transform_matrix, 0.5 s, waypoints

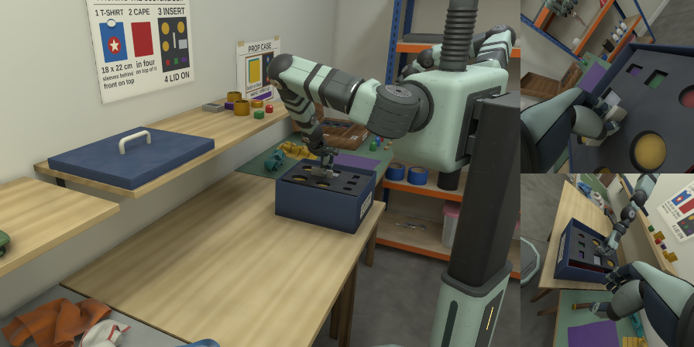R 400 -280 282, 0 0 -100, 31 95 0, 35, tips 12 15 104, 17 63 106, 3 63 105, -11 64 102. L 444 -14 141, -1 -2 -100, -32 95 -1, 6, tips 13 -28 105, 18 -47 105, 3 -46 105, -10 -45 102. Base. Camera -429 994 693, 72 -58 -39, -63 -78 0
right matrix: -0.952 0.306 0.000 0.400 0.306 0.952 0.003 -0.280 0.001 0.002 -1.000 0.282; gripper: 0.035; thumb: 0.012 0.015 0.104; index: 0.017 0.063 0.106; middle: 0.003 0.063 0.105; ring: -0.011 0.064 0.102
left matrix: -0.947 -0.320 -0.015 0.444 -0.319 0.947 -0.017 -0.014 0.019 -0.012 -1.000 0.141; gripper: 0.006; thumb: 0.013 -0.028 0.105; index: 0.018 -0.047 0.105; middle: 0.003 -0.046 0.105; ring: -0.010 -0.045 0.102
base: 0.000 0.000 0.000

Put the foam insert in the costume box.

right matrix: -0.952 0.306 0.001 0.400 0.306 0.952 0.003 -0.280 0.000 0.003 -1.000 0.282; index: 0.017 0.064 0.106
left matrix: -0.947 -0.320 -0.016 0.444 -0.320 0.947 -0.017 -0.013 0.020 -0.011 -1.000 0.128; gripper: 0.000; thumb: 0.014 -0.039 0.101; index: 0.017 -0.040 0.103; middle: 0.003 -0.045 0.105; ring: -0.010 -0.044 0.101
